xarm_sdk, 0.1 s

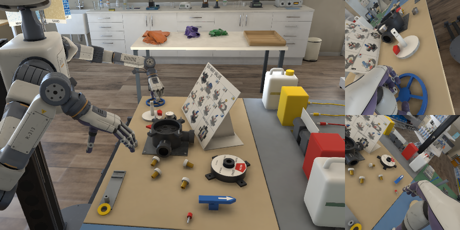R 301 -454 1101, 0 0 -100, 100 0 0, 96, tips 15 -12 123, 21 106 124, 4 106 125, -13 107 122, -28 104 102. L 527 382 835, 0 0 -100, -21 98 0, 27, tips 16 -18 107, 16 -76 107, 6 -44 74, -10 -40 66, -22 -39 59. Base. Camera 358 -1137 1552, 16 87 -47, 98 -19 -2
right.set_servo_cartesian([300.5, -454.1, 1100.6, 180.0, 0.0, 90.1])
right.set_gripper_position(850)
right.move_thumb(14.9, -12.0, 123.1)
right.move_index(21.1, 105.6, 124.2)
right.move_middle(3.9, 106.3, 125.3)
right.move_ring(-12.6, 106.7, 121.6)
right.move_little(-28.1, 104.4, 102.2)
left.set_servo_cartesian([527.3, 382.0, 834.8, 179.8, -0.1, -167.8])
left.set_gripper_position(237)
left.move_thumb(16.1, -18.1, 106.6)
left.move_index(16.1, -76.3, 107.3)
left.move_middle(6.1, -43.5, 74.4)
left.move_ring(-10.0, -40.1, 66.0)
left.move_little(-21.5, -39.4, 59.5)
base.move(0.0, 0.0, 0.0)

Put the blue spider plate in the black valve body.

left.set_servo_cartesian([526.7, 381.8, 828.1, 179.8, -0.2, -167.8])
left.set_gripper_position(238)
left.move_thumb(16.0, -17.8, 105.9)
left.move_index(15.6, -76.4, 107.3)
left.move_middle(6.1, -43.6, 74.0)
left.move_little(-21.3, -39.4, 59.6)
base.move(0.0, 0.1, 0.0)
